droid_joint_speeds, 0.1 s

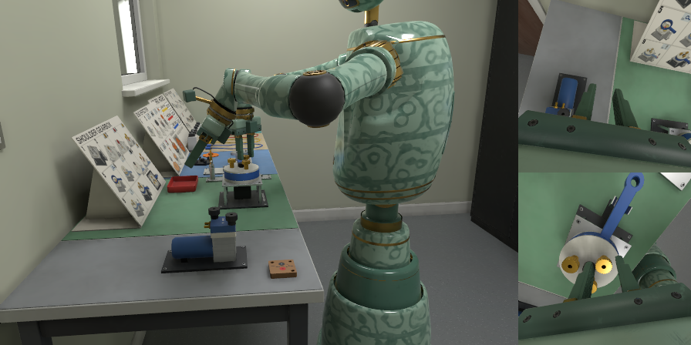R joints 82 13 -84 94 115 -114 -30, 435 -3 967, -1 0 -100, -53 -85 1, 35. L joints 70 73 -68 128 79 -95 -82, 477 347 1037, 56 13 -82, 24 -97 1, 28. Torso joints 359. Base. Camera 115 1210 1268, 21 -94 -28, -98 -21 -3

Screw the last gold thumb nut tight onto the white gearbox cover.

[-0.22, -0.02, 0.26, 0.01, -0.04, -0.30, -2.00, 0.68, 0.00, 0.00, 0.00, 0.00, 0.00, 0.00, 0.00, 0.74, 0.000, 0.000, 0.000, 0.00]
